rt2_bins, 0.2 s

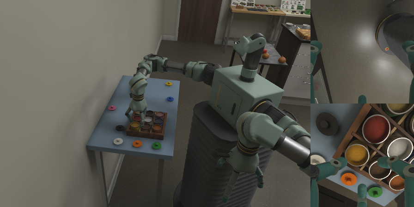R 454 -262 92, 0 0 -100, -90 43 0, 60, tips 0 -38 146, 33 19 146, -33 19 146. L 330 353 265, 0 0 -100, 0 -100 0, 142, tips 0 82 147, 71 -41 147, -71 -41 147. Base. Camera 791 695 908, -34 -75 -57, -92 39 4

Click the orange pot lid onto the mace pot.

0 140 158 120 128 128 116 147 128 128 128 128 128 128 128 128 128 128 128 128 128 128 128 0 128 128 128 128 128 128 128 128 128 128 128 128
